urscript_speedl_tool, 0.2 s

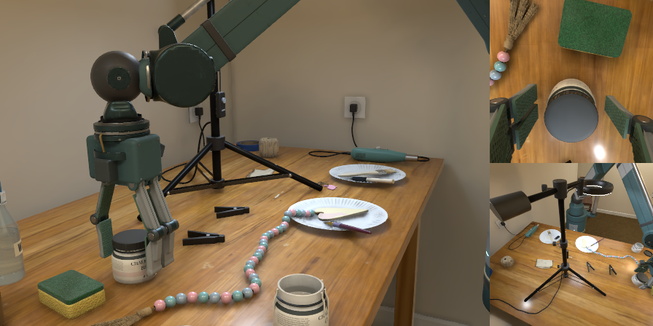R -205 331 744, 0 100 0, -88 0 48, 110. Camera 376, -1 23 97, 100 2 0

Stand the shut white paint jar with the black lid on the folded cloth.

speedl(in_tool([0.000, 0.002, 0.017, 0.00, 0.00, 0.00]), a=5)
rq_move(84)
